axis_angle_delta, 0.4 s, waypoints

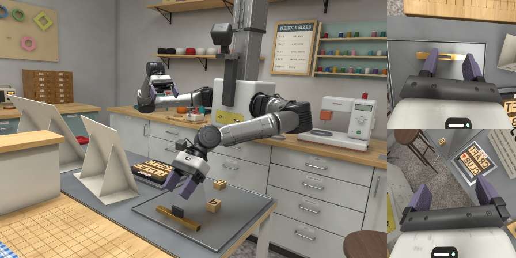R 471 -35 306, 11 77 -63, 98 -21 -8, 94. L 714 432 88, 65 9 -75, 14 -99 0, 53. Base. Camera 1122 1004 409, -61 -77 -20, -79 61 6

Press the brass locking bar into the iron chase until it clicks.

right position: 0.0 0.0 0.0
left position: 1.0 1.9 -1.2; rotation: 0.08 -0.48 0.87 7.7
base: 0.0 -0.1 0.0
